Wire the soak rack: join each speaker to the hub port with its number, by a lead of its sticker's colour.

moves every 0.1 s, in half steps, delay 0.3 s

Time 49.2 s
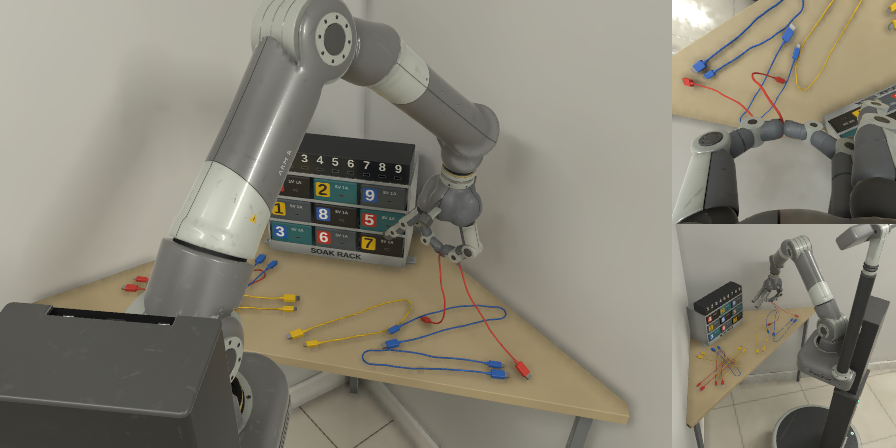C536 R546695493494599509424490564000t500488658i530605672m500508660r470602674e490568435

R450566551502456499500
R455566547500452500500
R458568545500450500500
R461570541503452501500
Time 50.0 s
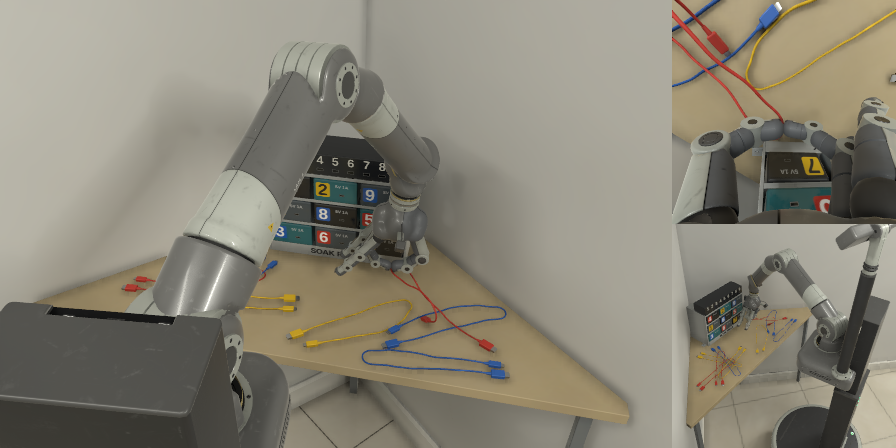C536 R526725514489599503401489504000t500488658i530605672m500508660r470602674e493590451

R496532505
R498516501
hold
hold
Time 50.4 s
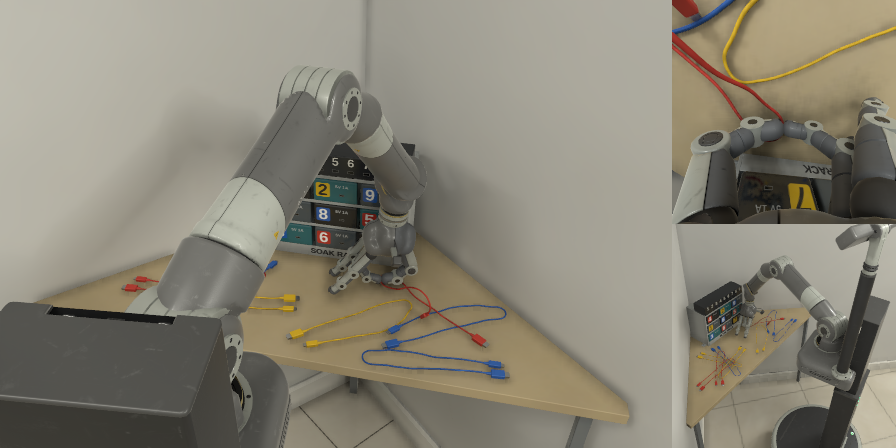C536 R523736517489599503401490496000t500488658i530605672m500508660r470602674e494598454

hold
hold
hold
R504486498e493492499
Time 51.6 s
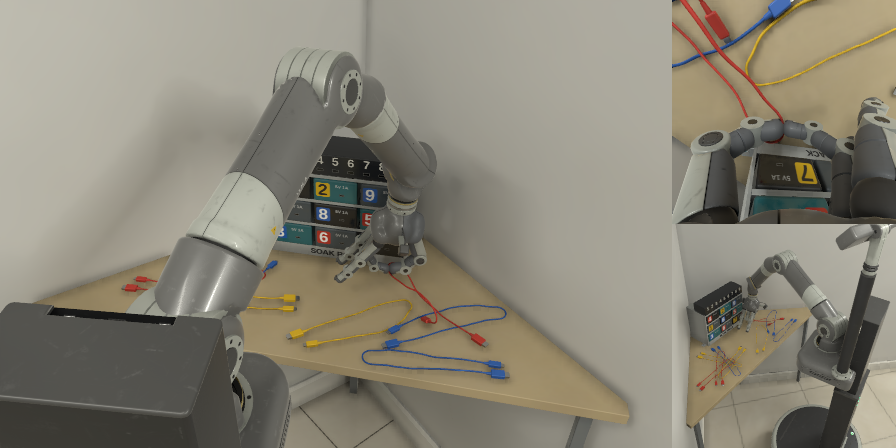C536 R529720512490599505401490506000t500488658i530605672m500508660r470602674e493586448

R532438471500554500500e478458480
R536436470498552501500
R537434471498546501500
R539432468500534500500
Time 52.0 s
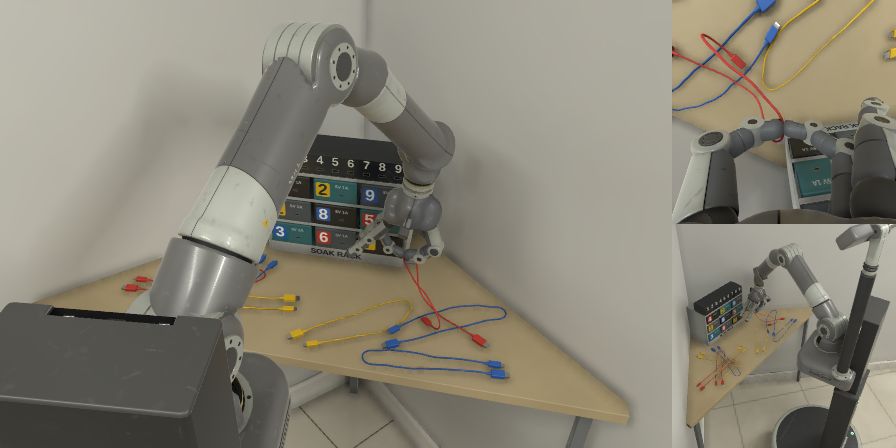C536 R536706506492599508411489543000t500488658i530605672m500508660r470602674e490576443

R542430464500522500500
R544430463498512501500
R544432463
R541440462
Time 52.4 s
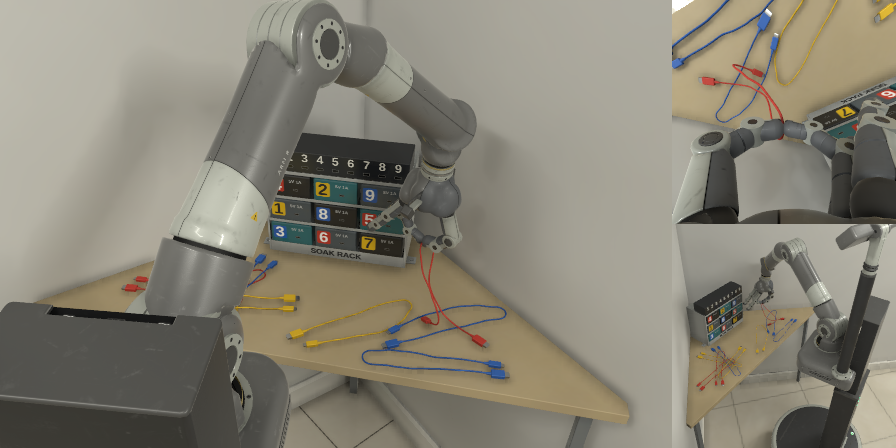C536 R545691499495599511426489566000t500488658i530605672m500508660r470602674e488568436

R537448462
R529460462
R526470464
R525486462
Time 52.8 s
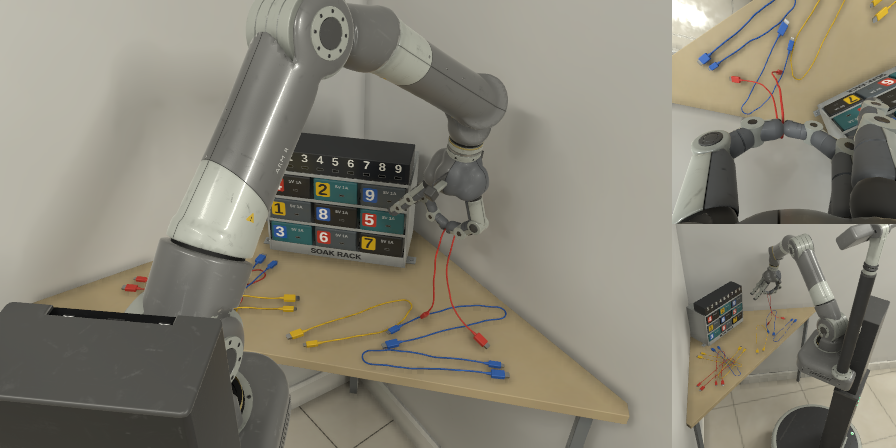C536 R553677491494599510427489567000t500488658i530605672m500508660r470602674e489562429

R525496462
R523500463e504496491
R523500463
R521500464
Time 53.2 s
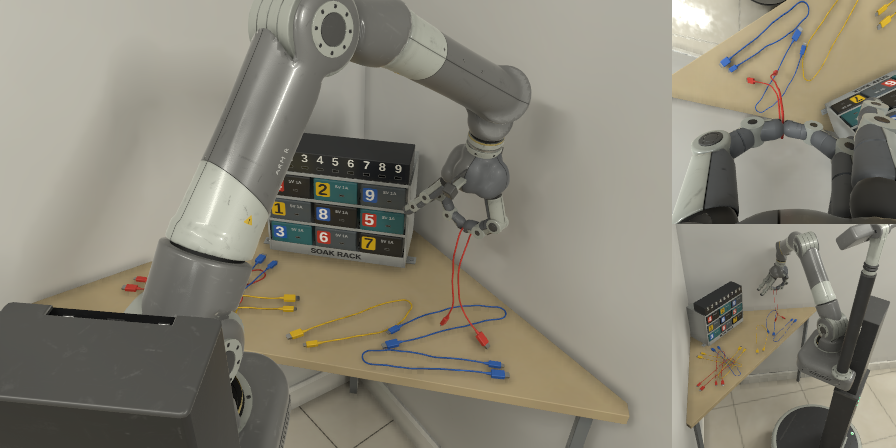C536 R559673482494599510427489567000t500488658i530605672m500508660r470602674e491560425

R523500463
R520500469
R514500479
R506500490499500498500
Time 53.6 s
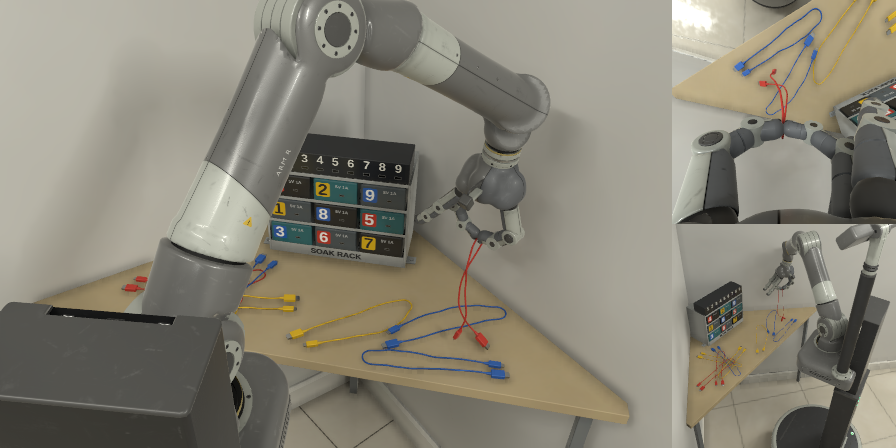C536 R564673475494599510427489567000t500488658i530605672m500508660r470602674e492559423

hold
hold
hold
hold
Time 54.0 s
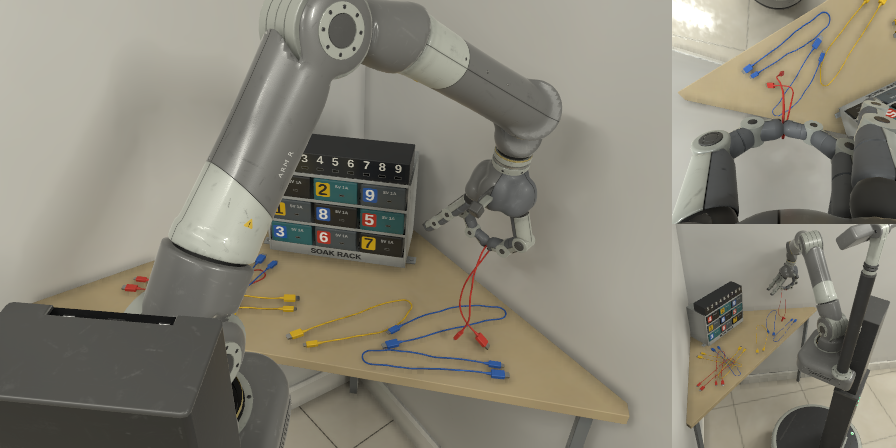C536 R566673471495599510427490567000t500488658i530605672m500508660r470602674e494559421

hold
hold
hold
hold
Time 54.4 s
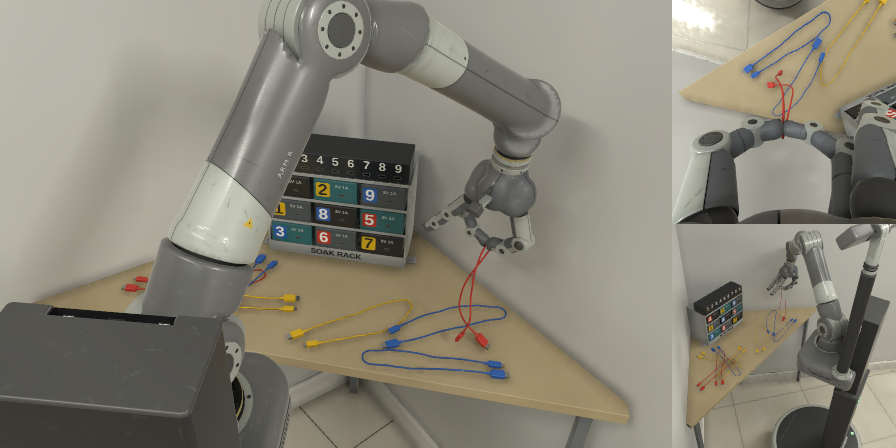C536 R566673471495599509427490567000t500488658i530605672m500508660r470602674e494559421

hold
hold
hold
hold
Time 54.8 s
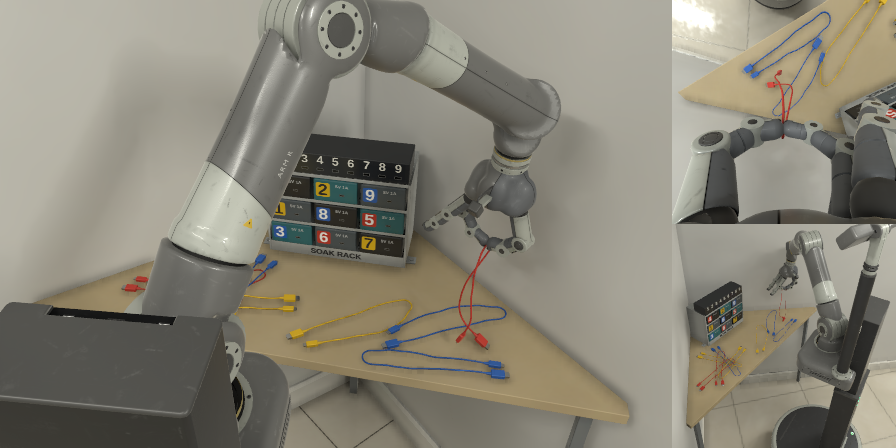C536 R566673471495599509427490567000t500488658i530605672m500508660r470602674e494559421

hold
R516510483
R522522477
R487530514
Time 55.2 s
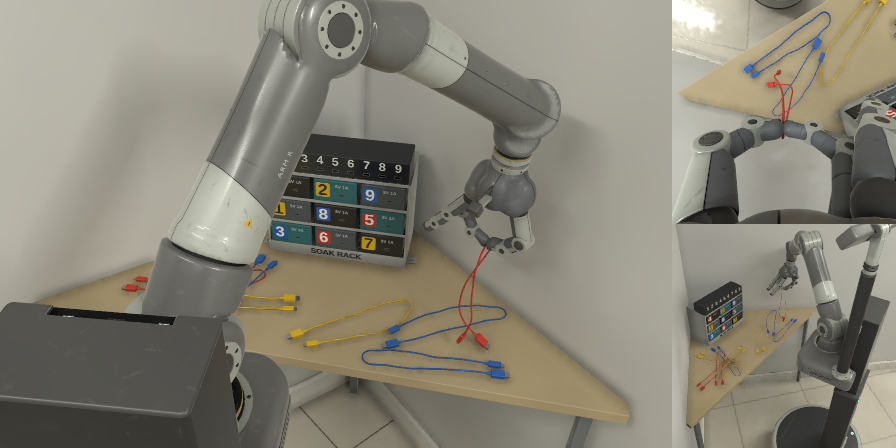C536 R566673471495599509427490567000t500488658i530605672m500508660r470602674e494559421

R441532563
R411534593
R406538600
R412552594500494500500e466524552
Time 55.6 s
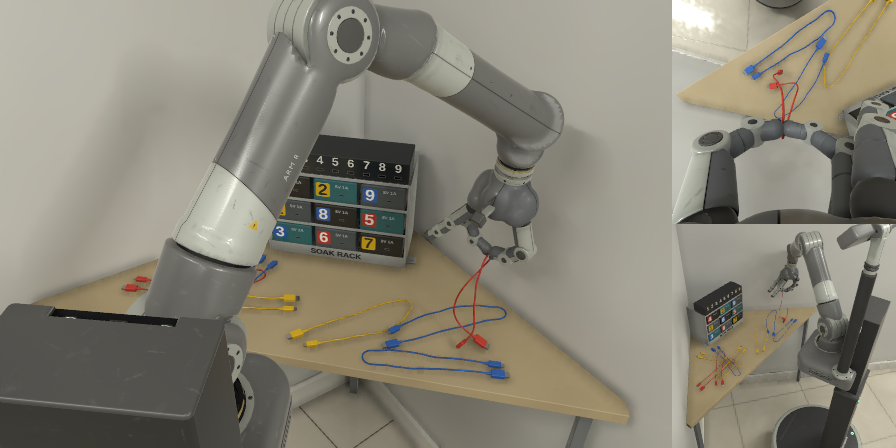C536 R563679475495599510427489567000t500488658i530605672m500508660r470602674e494561424

R416566590500486500500e475536554
R423580582502470499500e490546553
R430590573503456501500
R441596563503448501500
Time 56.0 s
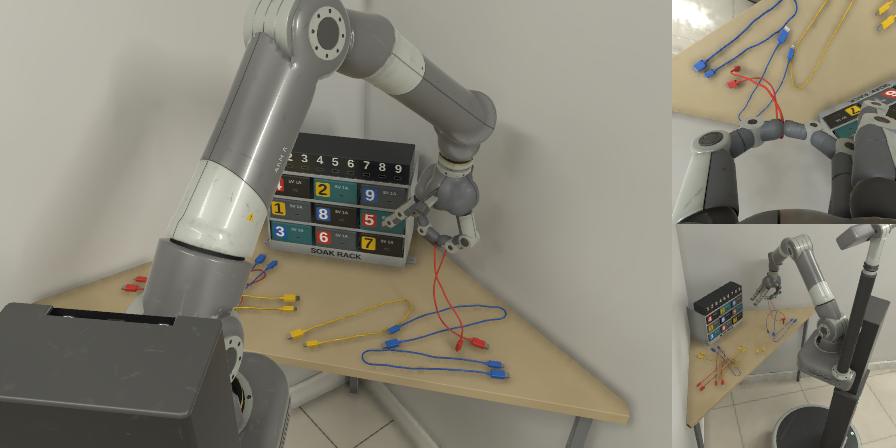C536 R543690496494599509424490564000t500488658i530605672m500508660r470602674e487566435

R450600554502442499500
R458600545502444499500
R467596536501450502500
R477586526503460501500
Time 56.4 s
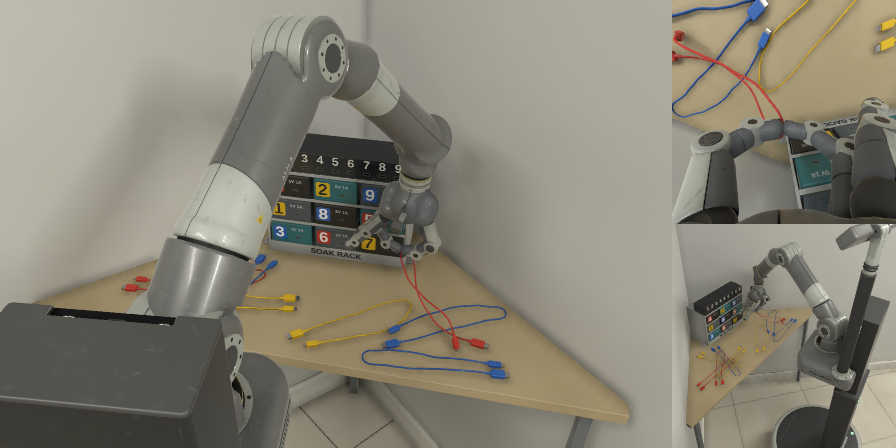C536 R530711510491599506405490531000t500488658i530605672m500508660r470602674e489580446

R484576517502470499500e510554524
R490558510502482499500e504544520
R494542506502492499500
R498520501
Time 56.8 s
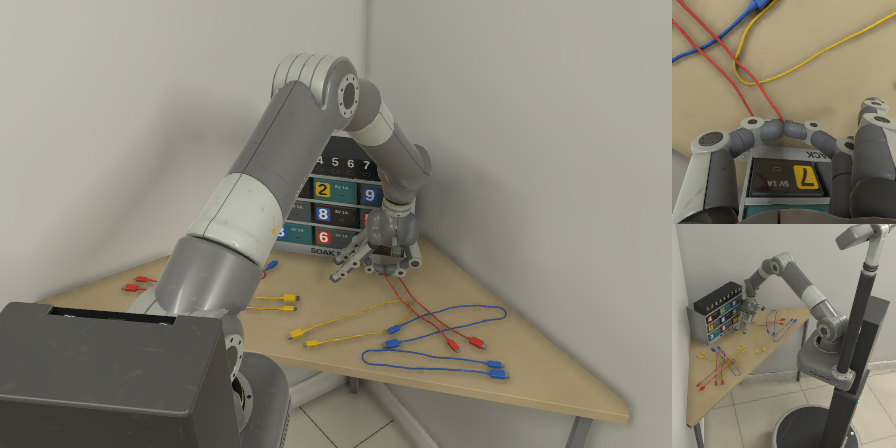C536 R524731516490599503401490500000t500488658i530605672m500508660r470602674e493595453

hold
hold
R502500499
hold
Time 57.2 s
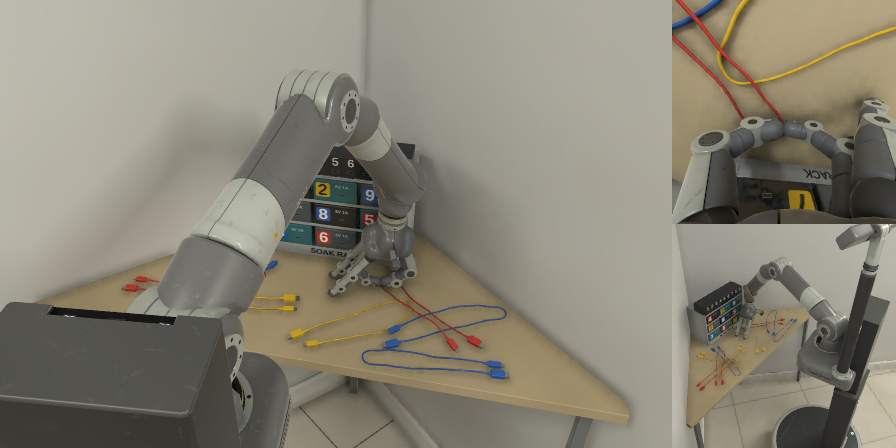C536 R523736517490599503401490496000t500488658i530605672m500508660r470602674e493599455

R500500500
hold
Rt500505497i500505497m500491495r500508495
Rt500500498i500505496m500499497
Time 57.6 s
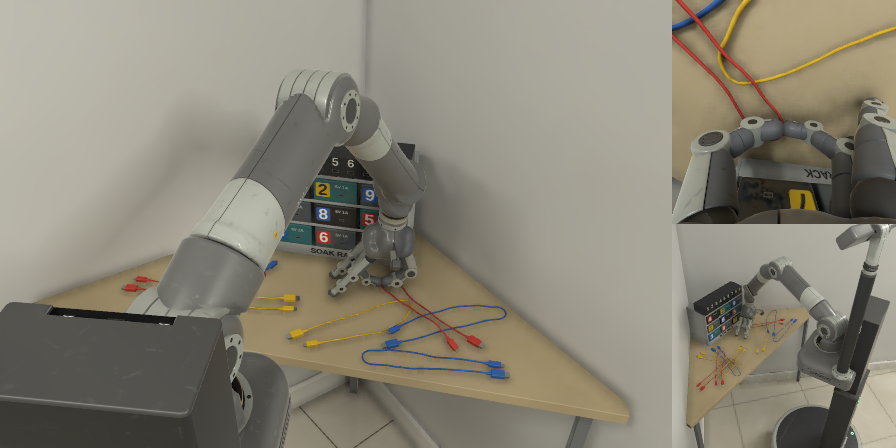C536 R523737517490599503401490496000t500488658i530605672m500508660r470602674e493599455

Rt500494499i500511492m500507499r500516489
Rt500492500i500516487m500510500r500520485
Rt500492501i500515488m500510501r500516487
Rt500495501m500506501
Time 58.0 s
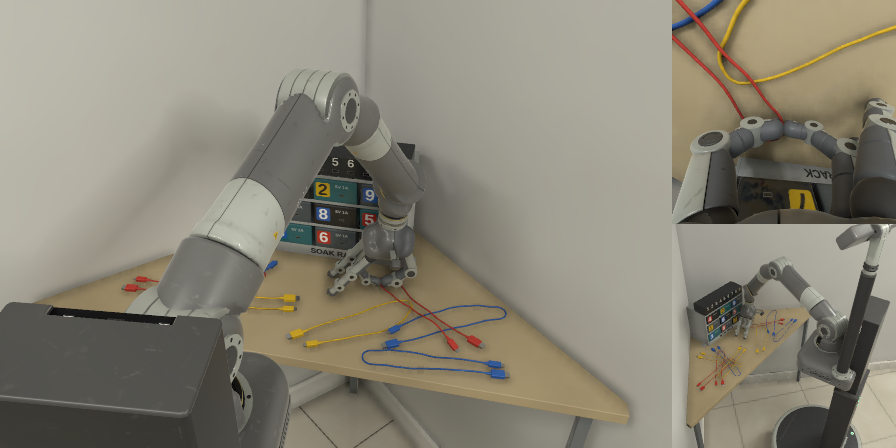C536 R523736517490599503401490496000t500487657i530610669m500509659r470608670e493599455

Rm500502500
Rr500505496
hold
hold
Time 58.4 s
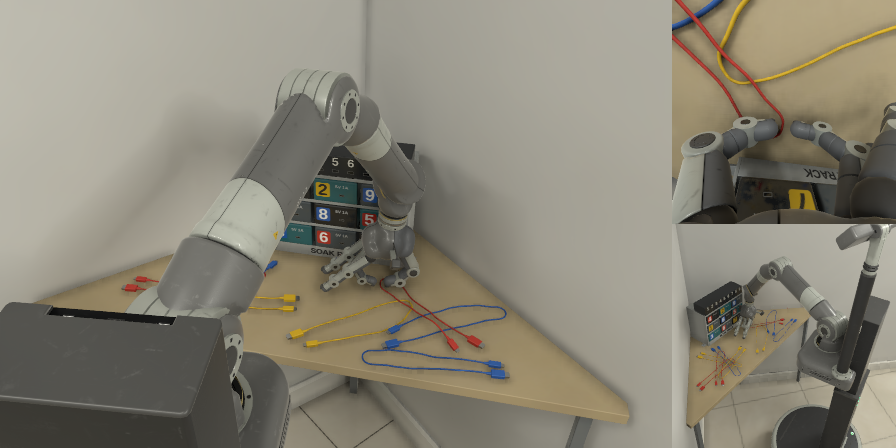C536 R523736517490599503401490496015t500480658i530624657m500518660r470620661e493599455

R500498500
R500496500
R500488500
R500476500
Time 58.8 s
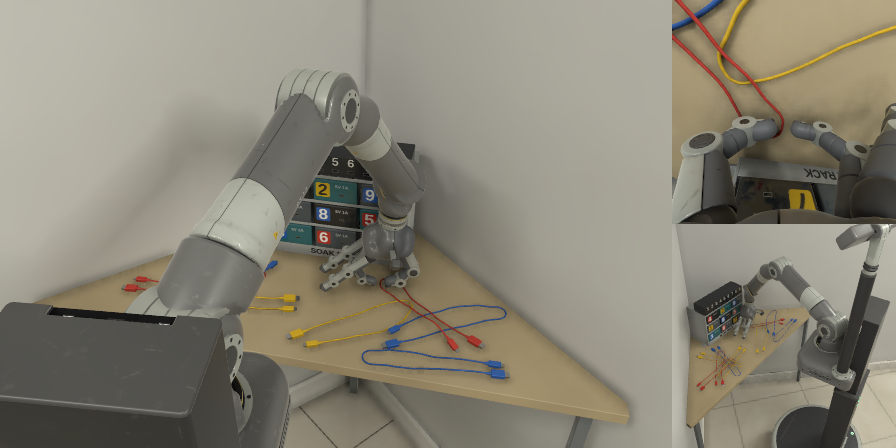C536 R523736517490599503401490496015t500479658i530624657m500518660r470625657e493599455

R498466496500504500500
R494464489500510500500
R491464480500524500500
R485470467500542500500
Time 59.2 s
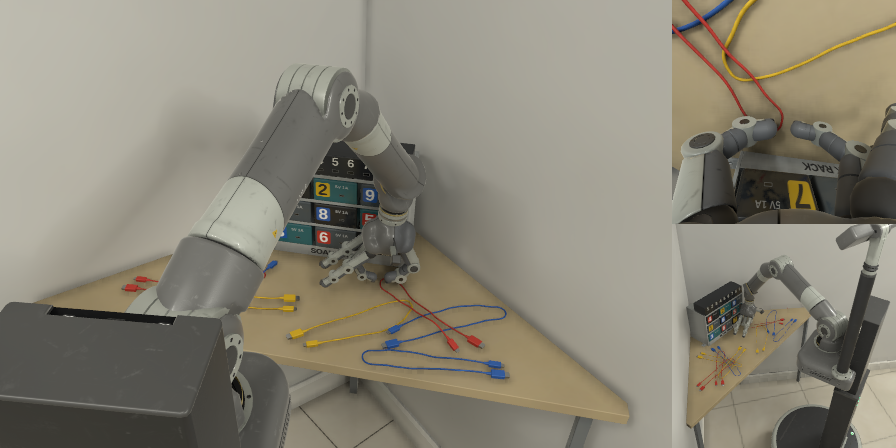C536 R523733517490599503401490497016t500479658i530624657m500518660r470625657e493597454

R477476458500558500500
R474484448499570498500e450450488
R474488446499576498500
R473490449499578498500
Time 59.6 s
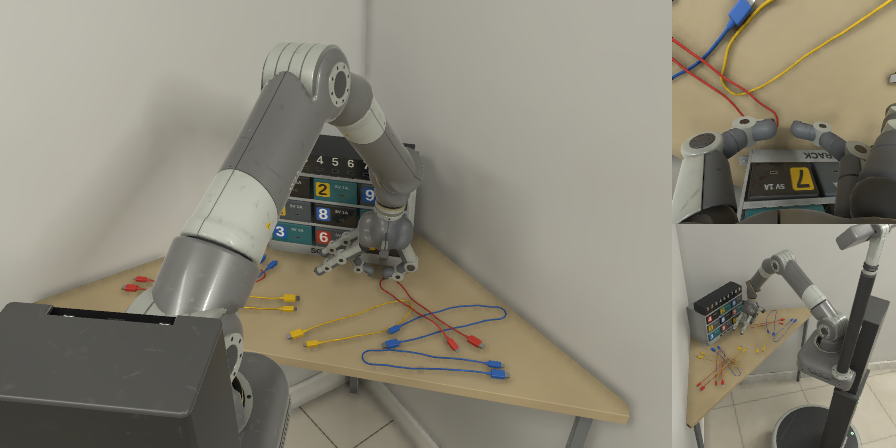C536 R520725510492599507404490527016t500479658i530624657m500518660r470625657e487584450

R475492452497578499500
R476494456497578499500
R477496460497580499500e432486504
R478496464497580499500
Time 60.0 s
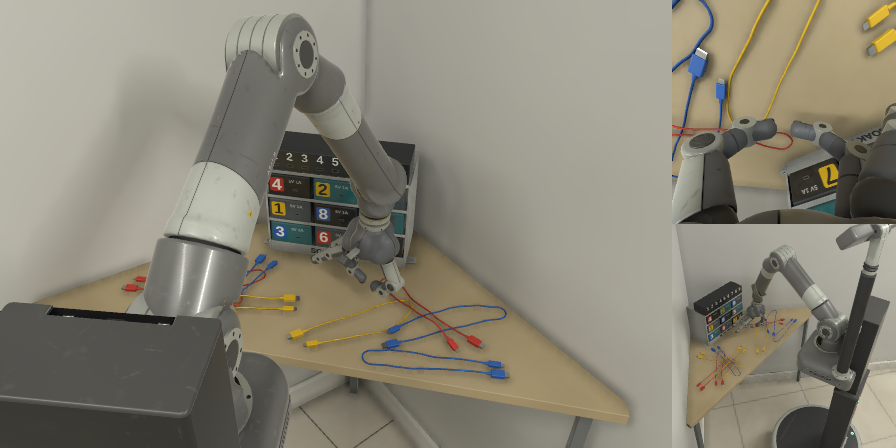C536 R514723499498600510436491576016t500479658i530624657m500518660r470625657e476576448

R479494468497580499500
R480496470497580499500
R480496475497580499500
R482496478497580499500
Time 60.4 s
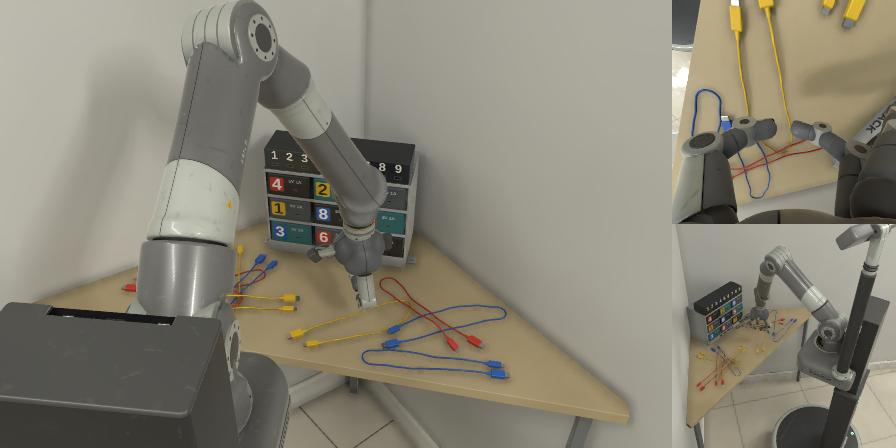C536 R510722491504600508493492599016t500479658i530624657m500518660r470625657e462573448

R482496480497580499500e425524513
R482498480496580502500e426530514
R482498483498580501500e436530512
R483498484498582501500
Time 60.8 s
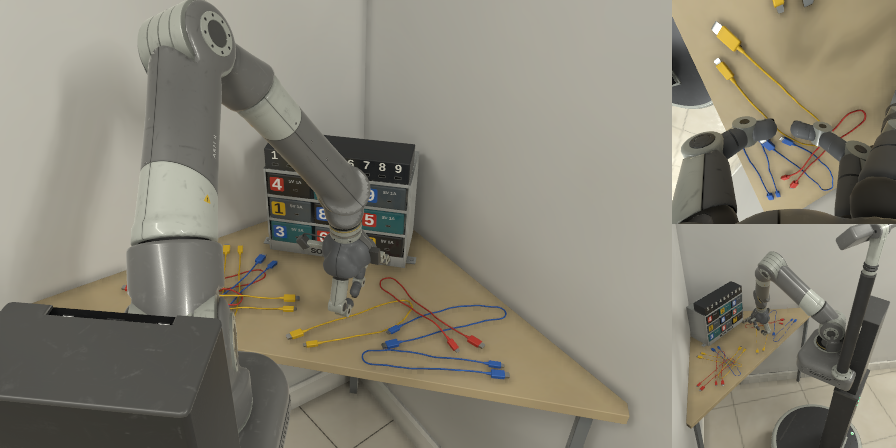C536 R506721485507600503552494585016t500479658i530624657m500518660r470625657e447576450

R483498484498582501500
R484496483498580501500
R485496485498580501500
R485498485499582503500e461534507
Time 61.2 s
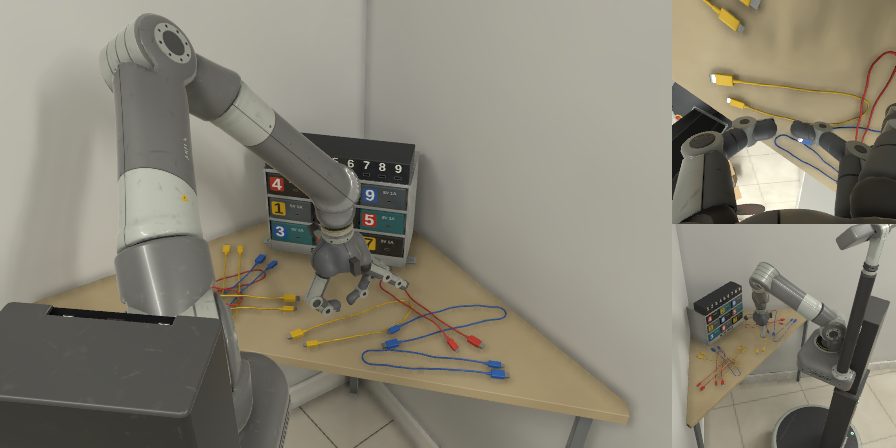C536 R502720482506600497592495538016t500479658i530624657m500518660r470625657e434582452

R484498488499582503500
R484498488499580503500
R485498485499580503500
R485500485501582502500
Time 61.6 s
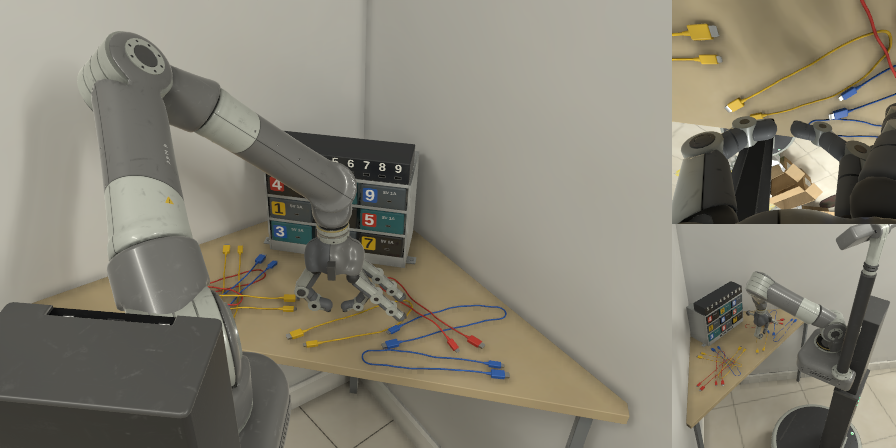C536 R498719478502600494597496477016t500479658i530624657m500518660r470625657e425589454

R484500488501580502500
R484500488501578502500e474528502
R487504489501570502500
R490508490501558502500
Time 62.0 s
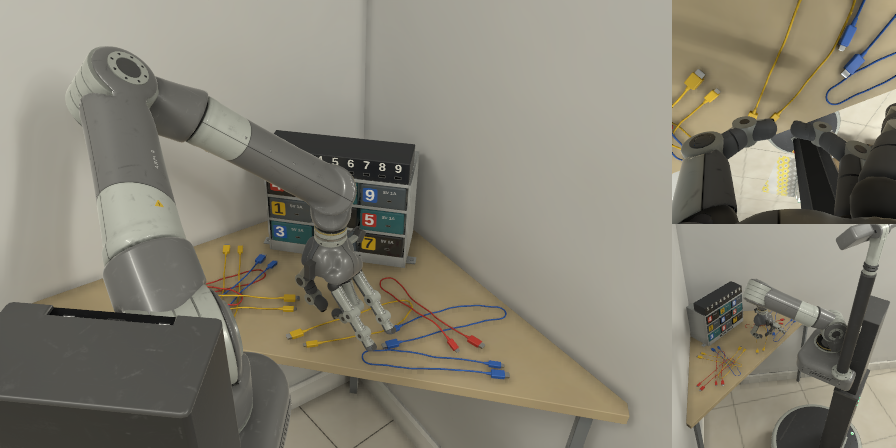C536 R494719475497600495565498424016t500479658i530624657m500518660r470625657e420594454

R494512492500544500500
R495516496500528500500
R496514497500516500500
hold
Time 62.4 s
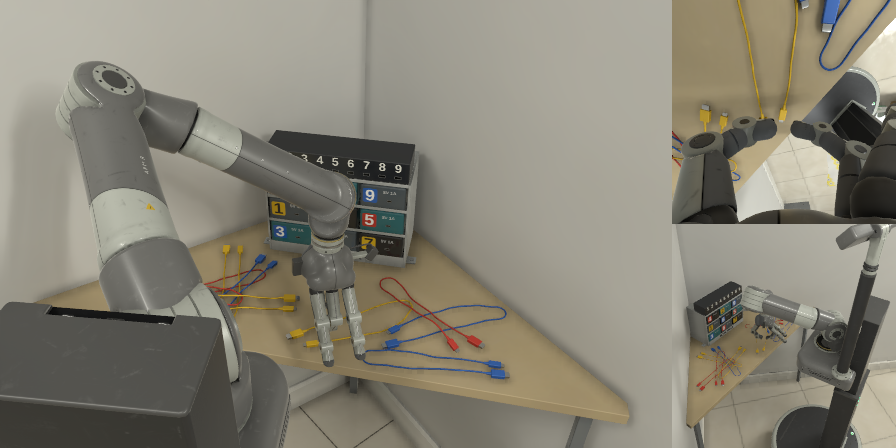C536 R492721473494600497525499403016t500479658i530624657m500518660r470625657e415599454

hold
R500500500
hold
R500512500
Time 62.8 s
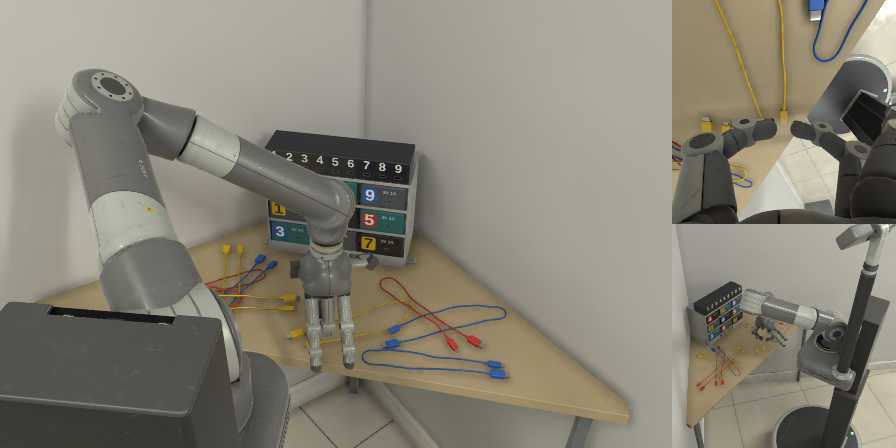C536 R492722473494600498518499402016t500479658i530624657m500518660r470625657e415601455

R498534496
R498548496
R498550496502498499500
R499544498
R499534498
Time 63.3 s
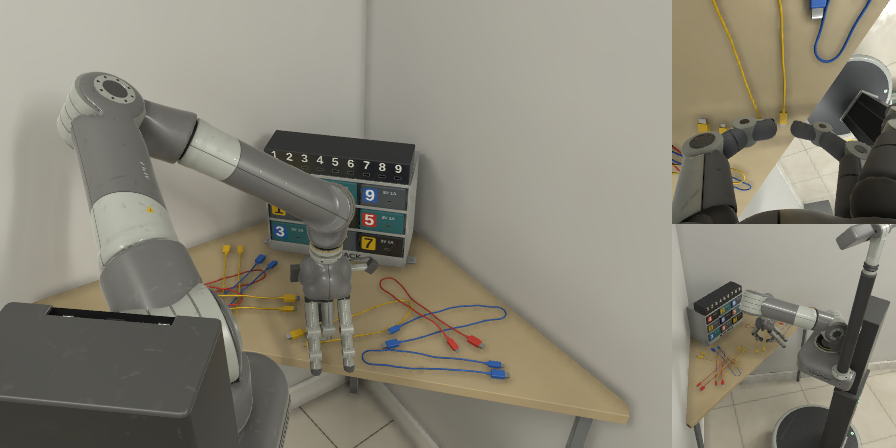C536 R491727473494600497518499402016t500479658i530624657m500518660r470625657e415605457

R499522498e496524505
R499514498e494516501
R500508500
hold
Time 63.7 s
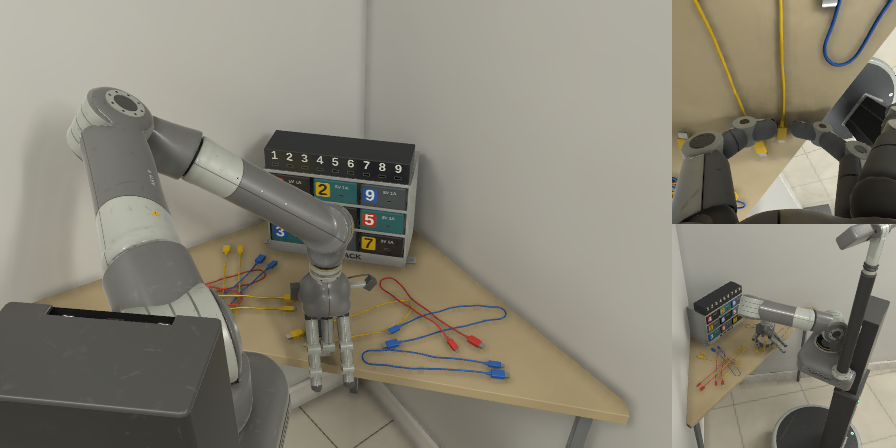C536 R491736472494600498519499402016t500479658i530624657m500518660r470625657e416611459

hold
Rt500500501
Rt500505501m500496501
hold
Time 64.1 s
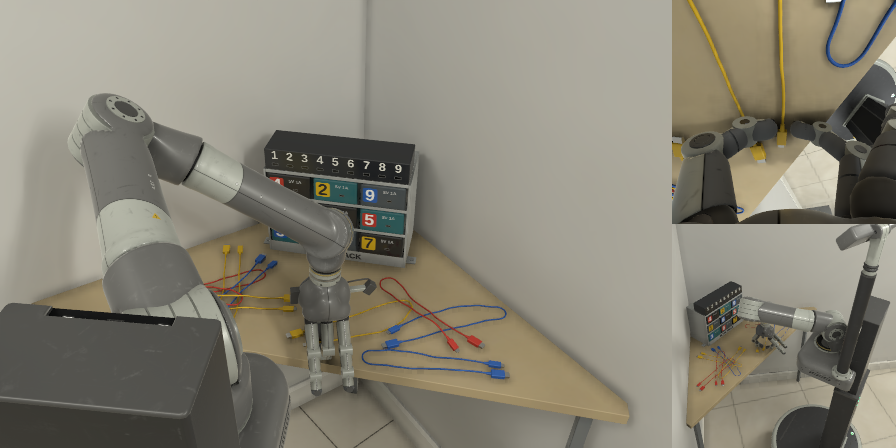C536 R491737472495600498519499402015t500480657i530624657m500518660r470625657e415612459

Rm500495500
Rt500504500m500495500
Rt500503500m500495500
Rt500503500m500495500
Rt500503500m500495500
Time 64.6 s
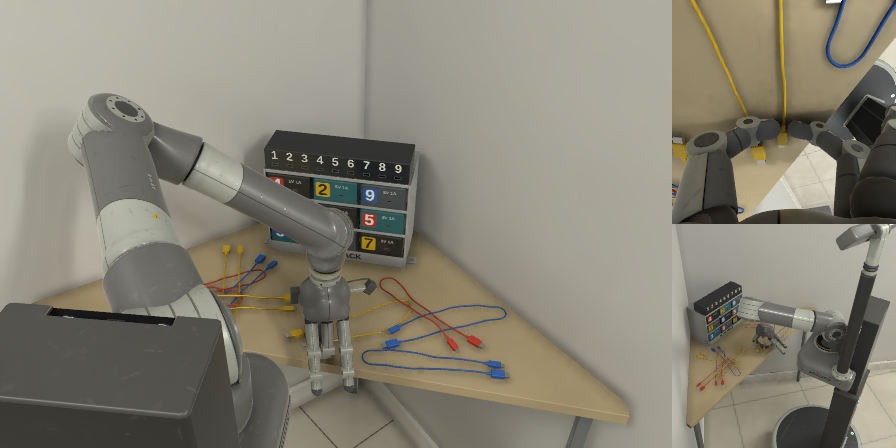C536 R491737472495600498519500402006t500484658i530624657m500514660r470625657e415612459

Rt500503500m500495500
Rt500499500m500499500
Rt500502499i500497503m500496498r500497503
Rt500503498i500493506m500495497r500493506
